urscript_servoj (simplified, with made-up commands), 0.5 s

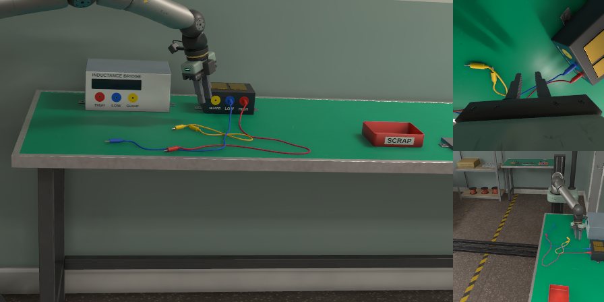R joints 4 72 46 55 -52 55 -103, 759 193 79, 23 9 -97, 62 76 21, 26. Torso joints 522. Base. Camera 511 -1925 666, 14 93 -33, 99 -13 7
servoj([0.0785, 1.2618, 0.8097, 0.9617, -0.9079, 0.9599, -1.7958])
rq_move(196)
set_torso([0.522])
set_base([0.000, 0.000, 0.0000])

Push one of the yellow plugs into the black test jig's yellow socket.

servoj([0.1250, 1.3405, 0.9057, 0.8748, -0.9032, 1.3838, -2.7581])
